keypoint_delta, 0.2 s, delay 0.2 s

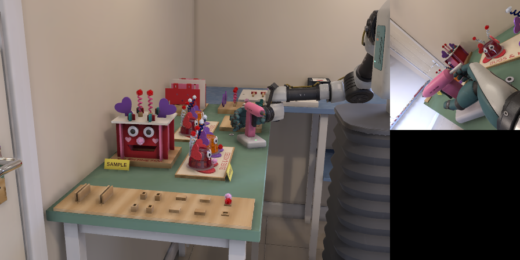R 185 347 1391, -9 5 -99, -99 -9 8, 71, tips 15 1 125, 21 87 126, 4 87 125, -12 87 121, -30 92 109. Base. Camera 434, 0 27 96, 100 0 0

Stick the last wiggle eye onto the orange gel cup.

R503495535504500500495499501t500501500i500504500m500505501r500506501l503502499 B500500500
